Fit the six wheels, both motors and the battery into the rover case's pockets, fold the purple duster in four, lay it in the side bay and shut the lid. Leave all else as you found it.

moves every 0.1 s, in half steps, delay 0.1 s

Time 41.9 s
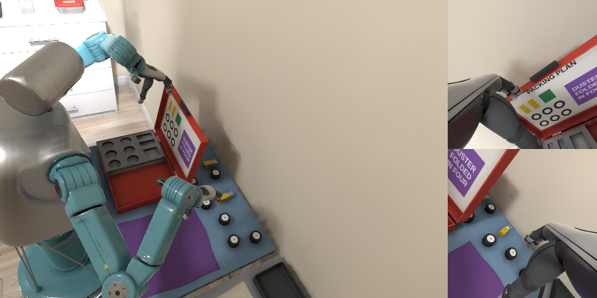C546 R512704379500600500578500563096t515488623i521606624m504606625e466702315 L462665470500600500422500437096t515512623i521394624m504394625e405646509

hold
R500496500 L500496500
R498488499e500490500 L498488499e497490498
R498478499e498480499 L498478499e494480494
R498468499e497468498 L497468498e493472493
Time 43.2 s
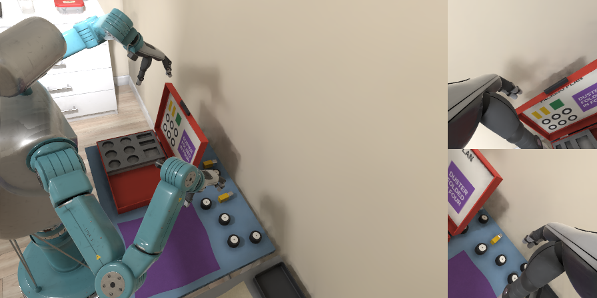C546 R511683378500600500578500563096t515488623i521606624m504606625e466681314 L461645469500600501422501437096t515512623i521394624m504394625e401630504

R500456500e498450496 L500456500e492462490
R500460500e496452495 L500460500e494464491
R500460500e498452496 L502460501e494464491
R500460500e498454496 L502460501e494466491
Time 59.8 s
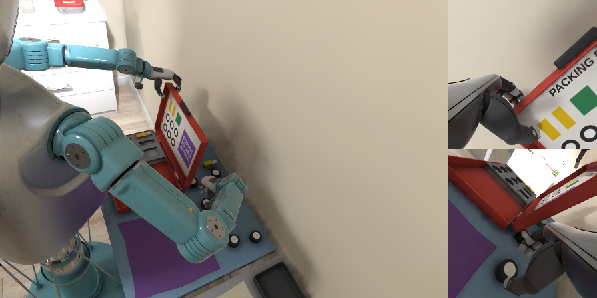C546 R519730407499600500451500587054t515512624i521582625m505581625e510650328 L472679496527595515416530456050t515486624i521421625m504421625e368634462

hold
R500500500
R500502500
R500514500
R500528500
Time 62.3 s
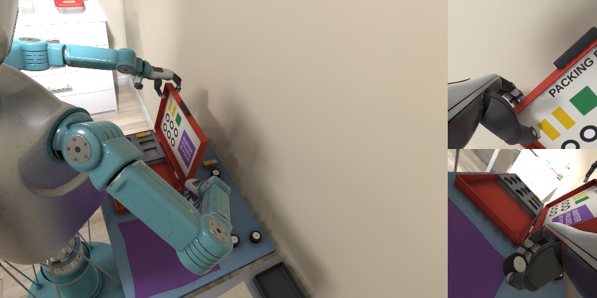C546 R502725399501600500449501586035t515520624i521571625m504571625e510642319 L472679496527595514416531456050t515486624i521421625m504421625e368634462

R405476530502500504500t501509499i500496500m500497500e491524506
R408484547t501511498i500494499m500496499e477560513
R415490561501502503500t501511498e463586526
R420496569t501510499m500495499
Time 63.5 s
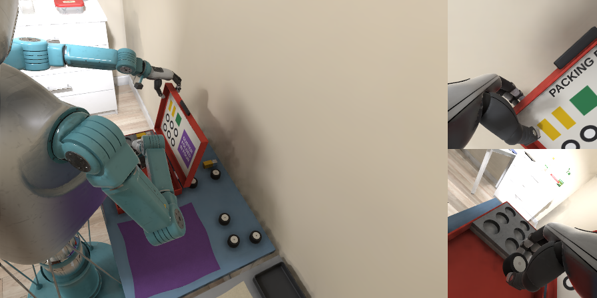C546 R450722439499600500453499588035t515521624i521571626m505571625e486678348 L472679496527595515416530456050t515486624i521421625m504421625e368634462

R452510557500502500500t500506499i499496499
R465512541
R480520523
R493526507
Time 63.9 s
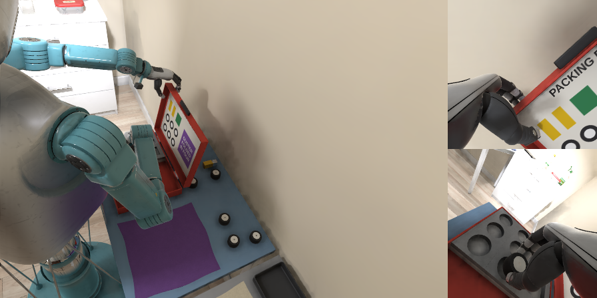C546 R440725450500600500454500589035t515521624i521571625m504571625e477682362 L472679496527595515416530456050t515486624i521421625m504421625e368634462

R499518502
R500506500t500508499
hold
Rt500507499
hold
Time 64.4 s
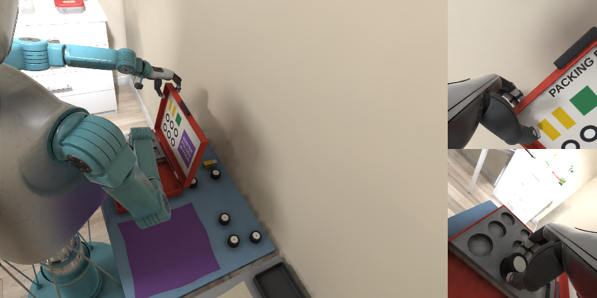C546 R440728450500600500454500589035t515521624i521571625m504571625e475683362 L472679496527595514416530456050t515486624i521421625m504421625e368634462

R500502500
R500504500
R500510500
R500514500
R500516500
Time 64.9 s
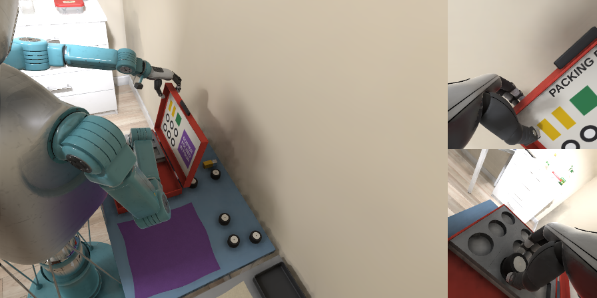C546 R440729450500600500454500589035t515521624i521571625m504571625e475683362 L472679496527595514416530456050t515486624i521421625m504421625e368634462

R500516500
R500514500
R500512500t500505500i500497500m500498500
Rt500502500i500499500m500499500
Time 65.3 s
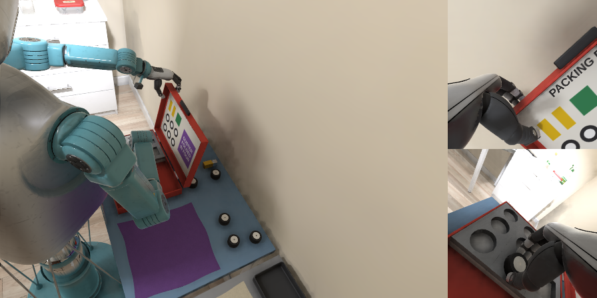C546 R440732451500600500454500589035t515521624i521571625m504571625e475683362 L472679496527595514416530456050t515486624i521421625m504421625e368634462

Rt500499500i500501500m500501500
Ri500502500m500501500
Rt500498500i500502500m500502500
Rt500497500i500503500m500503500
Rt500493500i500507500m500507500
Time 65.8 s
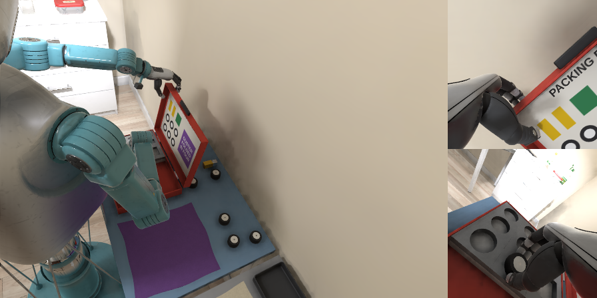C546 R440733451500600500454500589038t515520624i521573626m504572626e474683362 L472679496527595514416530456050t515486624i521421625m504421625e368634462

Rt500493500i500507500m500508500
Rt500496500i500507500m500507500
Rt500500499i500505500m500505500
R500500500t500505500i500497500m500499500
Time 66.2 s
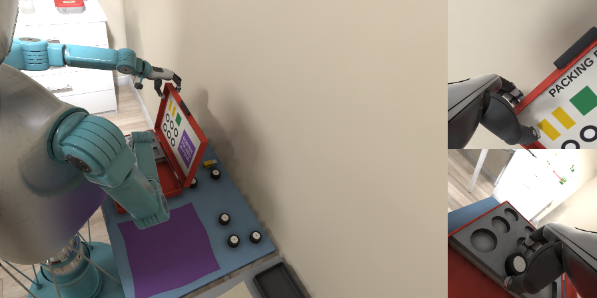C546 R440733451500600500454500589050t515513624i521580625m504579625e475683362 L472679496527595514416530456050t515486624i521421625m504421625e368634462

R500482500t500506500i500492500m500496500
R502464497t500505500i500490500e503500499
R512466486499498502500t500504500i500495500m500495500e511498488
R525476471499496502500t500504500i500497500m500496500
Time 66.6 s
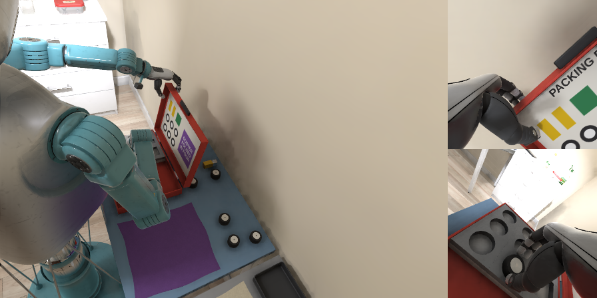C546 R440729450500600500454500589041t515519624i521574626m504576625e475683362 L472679496527595514416530456050t515486624i521421625m504421625e368634462

R543480450499494504500m500496500
R557478433499494504500i500497500m500499500
R566478424499494504500t501509499i500493499m500498500
R571480423499492504500t500501500i500498500m500500501
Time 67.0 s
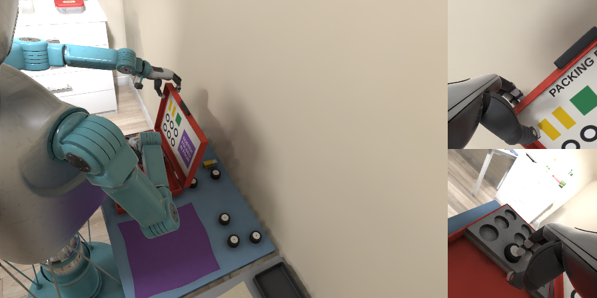C546 R448724440497600500451499587034t515522624i521571625m504572625e484680352 L472679496527595514416531456050t515486624i521421625m504421625e368634462

R573484424499492504500t500507499i500496499m500497500
R575484425499494504500t499497500i500504500m500499500
R576486426499494504500e557424430
R580488428499494504500e552418436
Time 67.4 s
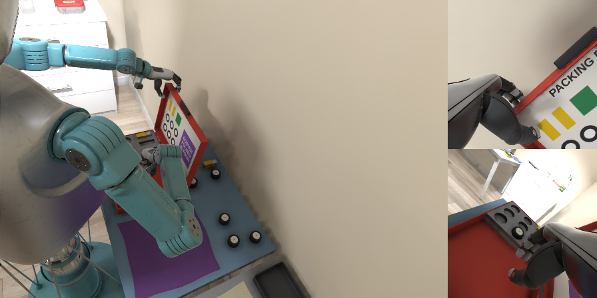C546 R464720424494600500446497584025t515528624i521567625m504570625e499667336 L472679496527595514416531456050t515486624i521421625m504421625e368634462

R583492430501496503500
R587494435501498503500
R590496442503498502500e528422461
R592500449504500501500e511446466
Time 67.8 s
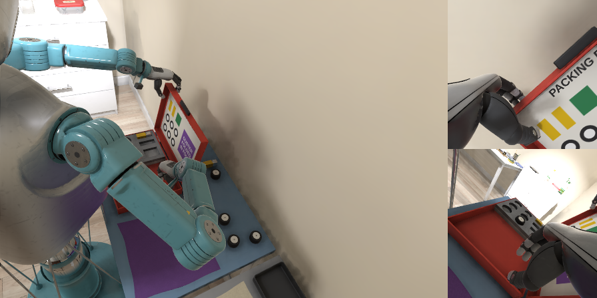C546 R482718409492600501444495582031t515524624i521570625m504570625e509648323 L472679496527595514416531456050t515486624i521421625m504421625e368634462

R597506459504502498500
R600510473505506496500
R601516493508508496500
R598520515509510494500
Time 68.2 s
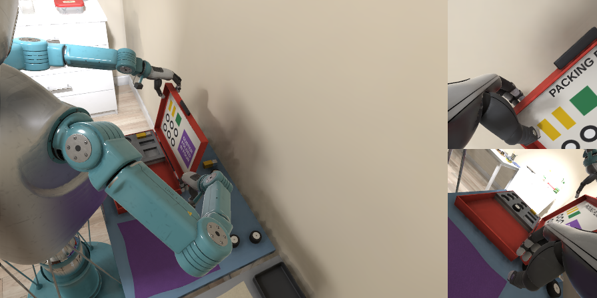C546 R503719400492600505445492583031t515524624i521571625m504570625e509642317 L472679496527595514416531456050t515486624i521421625m504421625e368634462

R582522546506510494500
R565524572505510496500
R544520589505510496500
R525516599504508498500
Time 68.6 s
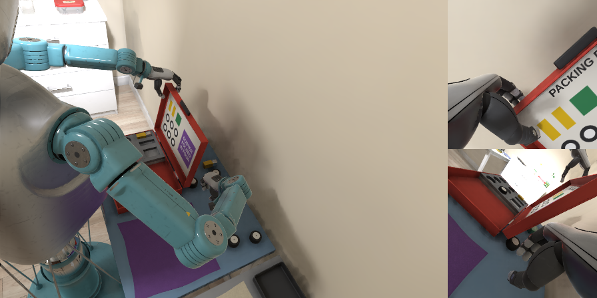C546 R521723410495599511451488586031t515524624i521571625m504570625e509651326 L472679496527595515416530456050t515486624i521421625m504421625e368634462

R509514605504506501500
R500512608503506502500
R494510606503504502500
R490510604503502502500
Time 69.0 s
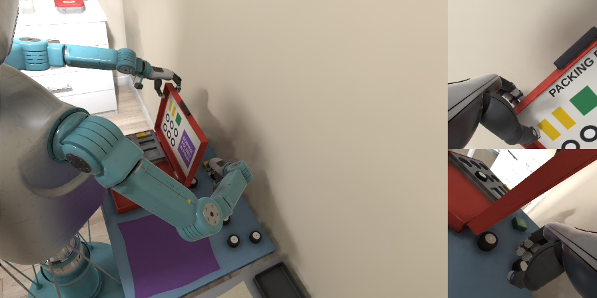C546 R524727432495599514455485588031t515524624i521571625m504570625e508661346 L472679496527595515416530456050t515486624i521421625m504421625e368634462

R487510598502502501500
R486510585501502503500
R489510563
R491512542502502501500
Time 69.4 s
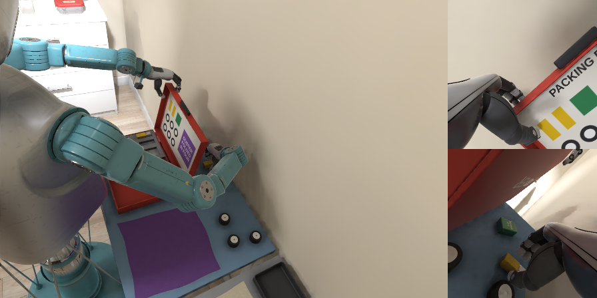C546 R521729452493599515457483589031t515524624i521571625m504570625e504664367 L472679496527595515416530456050t515486624i521421625m504421625e368634462

R495506521
R498502506
hold
hold
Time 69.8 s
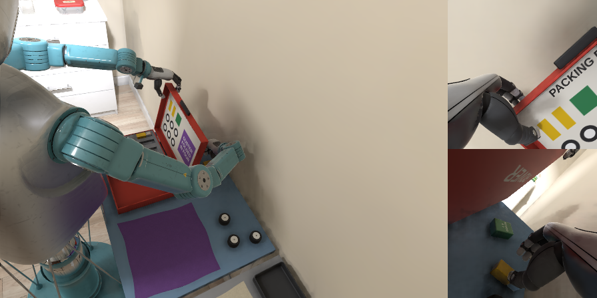C546 R520730458492598516458483589031t515524624i521571625m504570625e502664374 L472679496527595515416530456050t515486624i521421625m504421625e368634462

R501514498
R499528497
R498532499
R500530500t500502500i500498500m500497500
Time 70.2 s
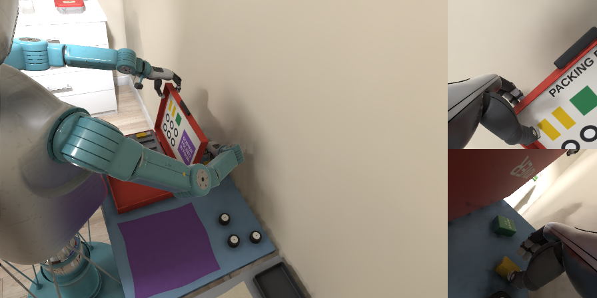C546 R520734458492598516458483589031t515524624i521571625m504570625e501664375 L472679496527595514416530456050t515486624i521421625m504421625e368634462

R500524500t500504500i500496500m500495500
R498518499
Rt500503500i500496500m500496500
Rt500503500i500496500
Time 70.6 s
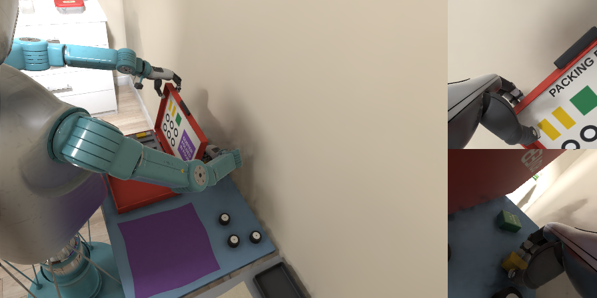C546 R520739458492598516458482589024t515527624i521567625m504566625e499664379 L472679496527595514416530456050t515486624i521421625m504421625e368634462

Rt500499500i500501500m500499500
Rt501509498i500495499m500496499
Rt502521493i500487496m500492497
Rt503531487i499480492m500489495
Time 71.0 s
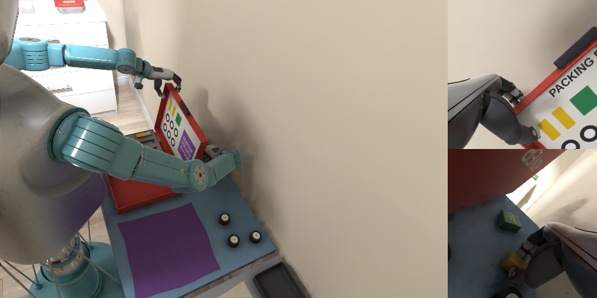C546 R520739458492598516458482589019t515530624i521564625m504564625e498664380 L472679496527595514416530456050t515486624i521421625m504421625e368634462

Rt503528489i499482493
R503488499t503526490i499483494
R503468495t502525491i500484495m501491497
R505452482503504499500t502523491i500486495m501492497
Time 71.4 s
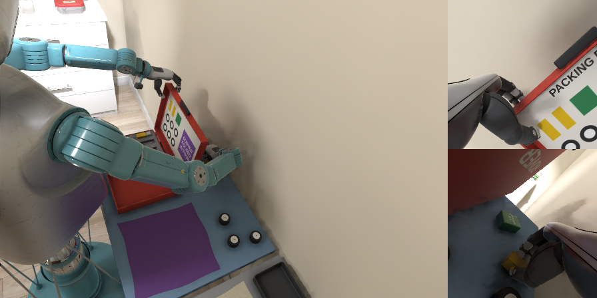C546 R520737458492598516458482589016t515531623i520563624m504562624e499664379 L472679496527595514416530456050t515486624i521421625m504421625e368634462

R508448462504508501500t502521493i500487496m500493498e530498412
R514448440508512503500t501518494i500489496
R515452416509514504500t501516495i500490497m500494498
R514458401511516505500t501514495i500491497
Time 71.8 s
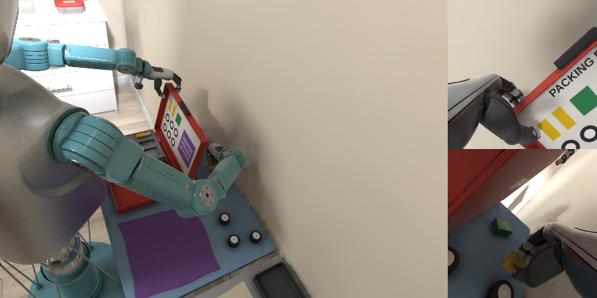C546 R522726448493598520464479591016t515531624i521563625m504563625e505664361 L472679496527595514416530456050t515486624i521421625m504421625e368634462

R508464395511516505500t501514496i499492498m501495498
R500470392509514504500t501513496i499493498
R492476393508510503500t501514496i499492497m500495498
R478480396504506505500
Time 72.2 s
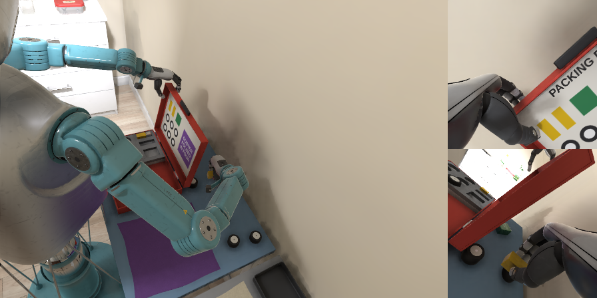C546 R523719426493596528475472593017t515531624i521563625m505563625e506658333 L472679496527595514416530456050t515486624i521421625m504421625e368634462

R460484401501500506500
R441490412498494506500t501515495
R423496429494488508500t501517495i500490497m500494498e474470439
R409498456491484506500
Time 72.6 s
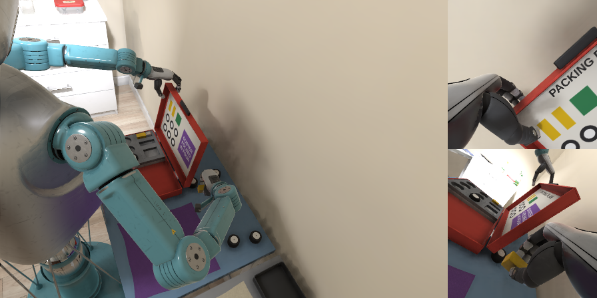C546 R513715406489596528475471592017t515531624i520563624m504563625e500652313 L472679496527595514416531456050t515486624i521421625m504421625e368634462

R400502484489482505500
R397504513491482503500
R401506540492484502500
R409506560493486500500
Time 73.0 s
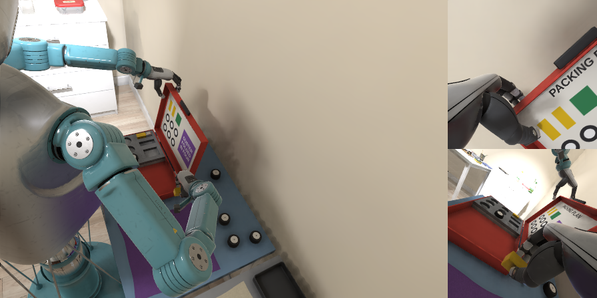C546 R491716404484597519464476590017t515531624i521563625m504563625e500646309 L472679496527595515416530456050t515486624i521421625m504421625e368634462

R420506572494490498500
R430506583497492498500
R436506592498494499500
R443506596499496497500
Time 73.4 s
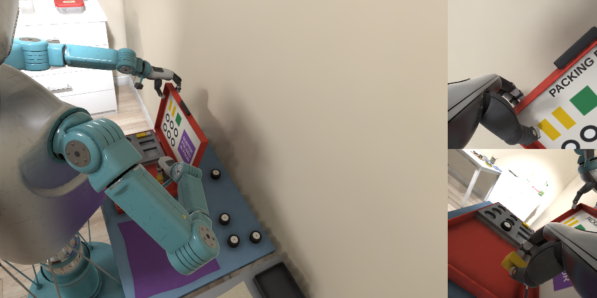C546 R474718419484598514457480588017t515531624i521563625m504563625e505654323 L472679496527595515416530456050t515486624i521421625m504421625e368634462

R446506599501498496500
R449506601501500496500
R452506600501500496500
R455508600502500494500
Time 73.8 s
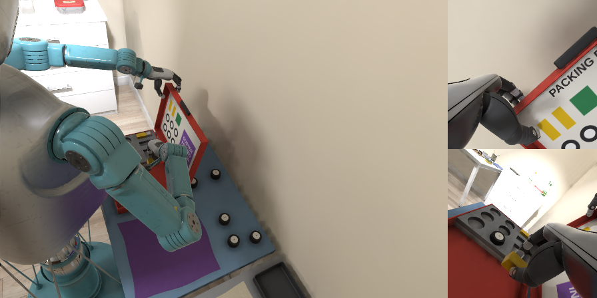C546 R462719441486598513455482588017t515531624i521563625m504563625e496671342 L472679496527595515416530456050t515486624i521421625m504421625e368634462

R456510601503500495500t500515495i500491497e447536597
R459510600503500495500
R463512598503502495500
R469514585503502495500
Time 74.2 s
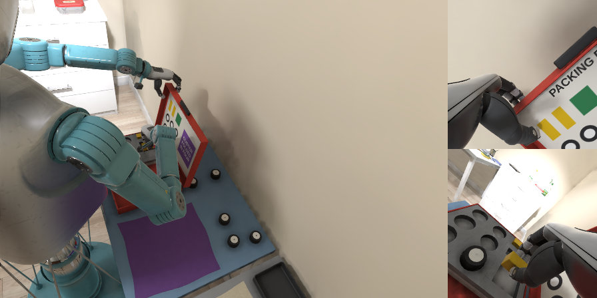C546 R453722462490599514454483587017t515531624i521563624m504563625e486678363 L472679496527595515416530456050t515486624i521421625m504421625e368634462

R477518566
R485522543t501516495
R494528520501502498500
R499524504
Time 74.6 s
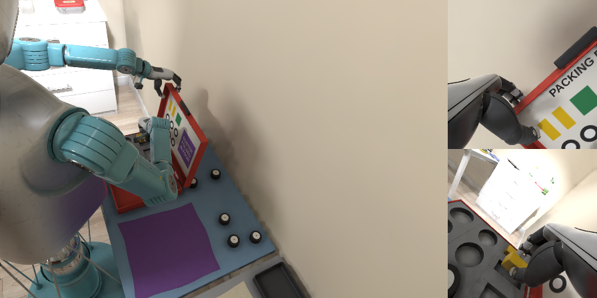C546 R448726475491599515454483587017t515531624i521563624m504563625e478679377 L472679496527595515416530456050t515486624i521421625m504421625e368634463

R500512500
R500504500
hold
hold
